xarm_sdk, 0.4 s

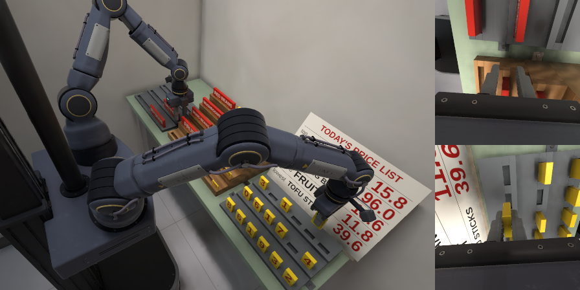R 543 -496 99, 0 -1 -100, -100 -1 0, 11. L 444 203 62, -1 0 -100, 100 1 -1, 27. Base. Camera 26 -630 737, 45 59 -67, 83 -55 8
right.set_servo_cartesian([543.4, -496.2, 98.6, -179.8, -0.3, -89.2])
right.set_gripper_position(87)
left.set_servo_cartesian([443.6, 202.8, 61.6, -179.6, 0.2, 90.6])
left.set_gripper_position(212)
base.move(0.0, 0.0, 0.0)

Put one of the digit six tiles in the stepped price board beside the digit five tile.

right.set_servo_cartesian([545.3, -396.0, 131.2, -179.9, -0.2, -89.1])
right.set_gripper_position(0)
left.set_servo_cartesian([449.9, 285.5, 63.5, -179.6, 0.0, 90.6])
base.move(0.1, -0.1, 0.0)
